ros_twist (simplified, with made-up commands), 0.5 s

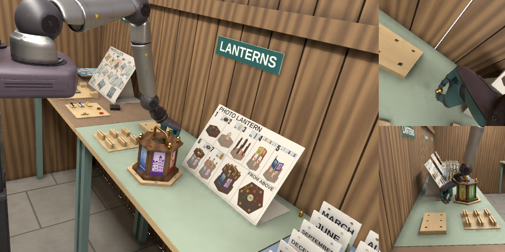R 597 160 48, 6 0 -100, 100 3 6, 2, tips 15 33 124, 16 57 125, 7 44 65, -10 41 58, -20 38 56. Base. Camera -32 -948 646, 51 78 -37, 86 -48 16

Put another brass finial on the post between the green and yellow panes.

twist: {linear: {x: -0.080, y: -0.052, z: 0.122}, angular: {x: 0.00, y: 0.01, z: 0.38}}
gripper: {position: 0.000}
thumb: {thumb_x: 0.000, thumb_y: 0.000, thumb_z: 0.000}
index: {index_x: 0.000, index_y: 0.000, index_z: 0.000}
middle: {middle_x: 0.000, middle_y: 0.000, middle_z: 0.000}
ring: {ring_x: 0.000, ring_y: 0.000, ring_z: 0.000}
little: {little_x: 0.000, little_y: 0.000, little_z: 0.000}
cmd_vel: {linear: {x: 0.000, y: 0.000}, angular: {z: 0.000}}
